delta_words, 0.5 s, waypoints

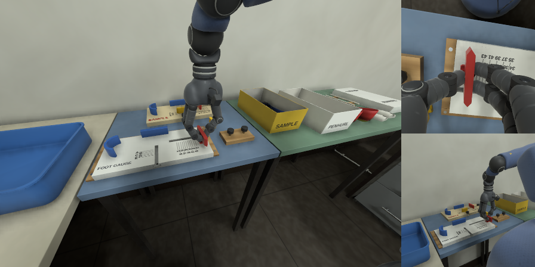R 5 263 365, -2 100 -1, -94 -2 -34, 6, tips 0 -14 175, 15 14 177, -15 14 177. Base. Camera 335, 0 59 81, 100 0 0

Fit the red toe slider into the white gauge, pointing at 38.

R right 35 down 17 away 62 tipnear 1 cw 4 tipleft 1 close 6t500519491i500484493m500484493 B500500500
